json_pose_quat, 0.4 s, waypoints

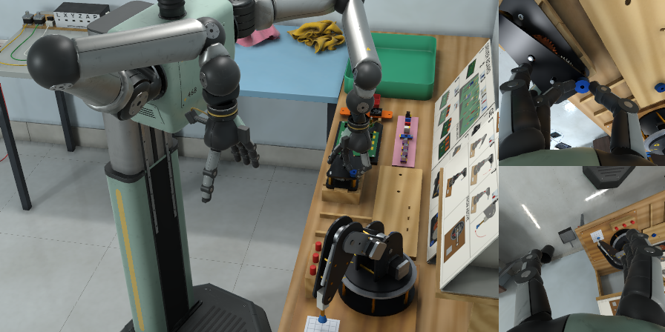R 399 -295 457, 1 -1 -100, 0 100 -1, 126, tips 0 -75 145, 23 74 147, 0 74 147, -23 74 147. L 411 315 94, -2 -1 -100, 92 -39 -2, 18, tips 0 20 144, 23 -80 145, 0 -17 146, -23 -81 144. Camera 1134 -1301 1353, -46 68 -57, 84 54 -4
{"right": {"position": [0.399, -0.295, 0.457], "rotation": [0.003, 0.000, 1.000, -0.003], "gripper": 0.126, "thumb": [0.000, -0.075, 0.145], "index": [0.023, 0.074, 0.147], "middle": [0.000, 0.074, 0.147], "ring": [-0.023, 0.074, 0.147]}, "left": {"position": [0.411, 0.315, 0.094], "rotation": [0.003, -0.833, -0.554, 0.013], "gripper": 0.018, "thumb": [0.000, 0.020, 0.144], "index": [0.023, -0.080, 0.145], "middle": [0.000, -0.017, 0.146], "ring": [-0.023, -0.081, 0.144]}}

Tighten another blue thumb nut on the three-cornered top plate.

{"right": {"position": [0.399, -0.295, 0.456]}, "left": {"position": [0.411, 0.314, 0.094], "rotation": [0.003, -0.847, -0.532, 0.013], "gripper": 0.004, "thumb": [0.000, 0.000, 0.135], "index": [0.023, -0.079, 0.145], "middle": [0.000, 0.013, 0.131]}}
